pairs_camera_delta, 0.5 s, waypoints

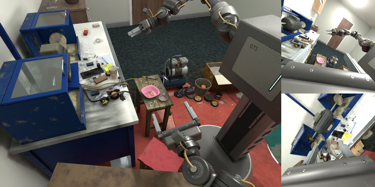R -56 -356 987, -89 41 22, 14 -23 96, 66. L 105 64 580, -24 -70 67, 93 -36 -5, 110. Camera 1456, 0 -70 -72

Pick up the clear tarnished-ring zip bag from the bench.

R: position x=-57 y=+30 z=+94 rotation rx=-13.7 ry=+16.1 rz=-2.3 grip=-18 | L: position x=+18 y=-10 z=+33 rotation rx=+8.8 ry=+7.1 rz=-18.5
